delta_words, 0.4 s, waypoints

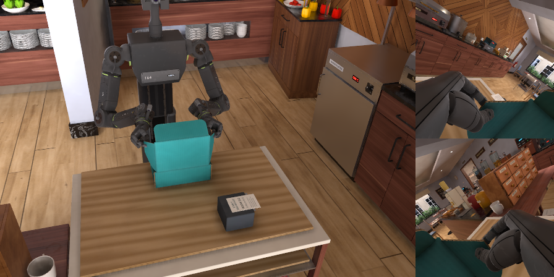R -236 866 1222, 60 28 -75, -78 0 -62, 0, tips 13 34 102, 14 43 102, 6 37 58, -8 34 52, -17 33 47. L 40 866 1294, -15 27 -95, -99 0 15, 0, tips 13 -34 102, 14 -43 103, 6 -37 57, -8 -34 52, -17 -34 46. Base. Camera 1073, 1 56 83, 100 -2 0

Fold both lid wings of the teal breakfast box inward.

R right 39 away 18 ccw 4t504527484i506475483m500500496r500500498l500500498 L left 44 down 1 near 4 tipaway 1 cw 4t505473483i506525483m500500497r500500498l500500497 B500500500
